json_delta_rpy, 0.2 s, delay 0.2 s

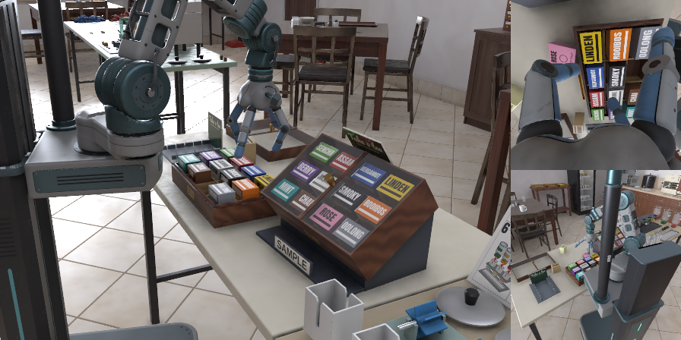R 414 43 163, -3 1 -100, -83 56 3, 76, tips 0 -48 158, 113 0 148, 0 47 158, -124 0 138. Base. Camera 173 -1215 594, 17 91 -37, 98 -18 1

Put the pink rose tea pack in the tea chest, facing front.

{"arm": {"position": {"x": 34.2, "y": -1.2, "z": -21.2}, "rotation": {"roll": -3.3, "pitch": 4.4, "yaw": -16.5}, "grip": 0.49}}
